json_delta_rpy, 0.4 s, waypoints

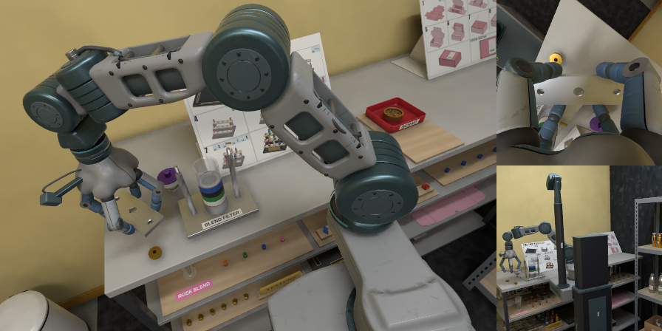R 372 427 109, 0 0 -100, 100 -5 0, 74, tips 0 -47 157, 47 0 157, 0 46 157, -47 0 157. Base. Camera -35 208 553, 72 -7 -69, -20 -97 -11

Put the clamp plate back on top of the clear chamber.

{"arm": {"position": {"x": 8.1, "y": -35.0, "z": 78.3}, "rotation": {"roll": -0.1, "pitch": -0.2, "yaw": 24.5}, "grip": 0.37, "thumb": {"thumb_x": 0.0, "thumb_y": 6.8, "thumb_z": -1.2}, "index": {"index_x": -13.6, "index_y": 0.0, "index_z": -3.4}, "middle": {"middle_x": 0.0, "middle_y": -13.9, "middle_z": -3.1}, "ring": {"ring_x": 13.7, "ring_y": 0.0, "ring_z": -3.2}}, "base": {"forward": 0.1, "left": 0.0, "turn_left": 0.0}}
